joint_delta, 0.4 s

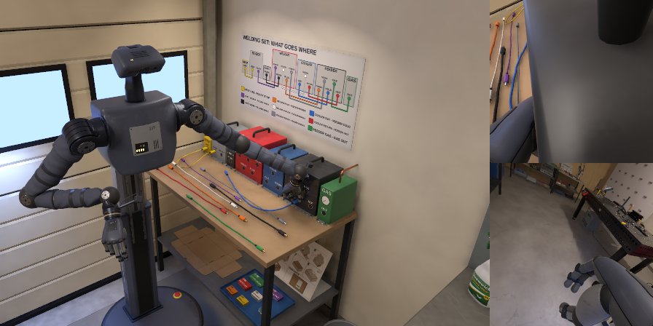R joints -31 34 -31 143 -30 -79 79, 289 -200 985, 16 11 -98, 86 -50 9, 23, tips 15 28 124, 24 66 125, 6 66 125, -10 40 66, -21 39 59. L joints -1 52 7 53 33 -87 162, 260 728 875, 22 29 -93, 96 9 26, 26, tips 15 -26 125, 24 -67 126, 6 -67 125, -10 -41 64, -21 -39 60. Torso joints 884. Base. Camera 1452 -595 1938, -70 57 -44, 62 78 3

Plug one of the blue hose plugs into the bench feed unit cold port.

R499501500500499501501501t500499500i500500500m500500500l500500499 L478503513529506488510498t500498500i500500500m500500500r500501502l500500500 B500500500
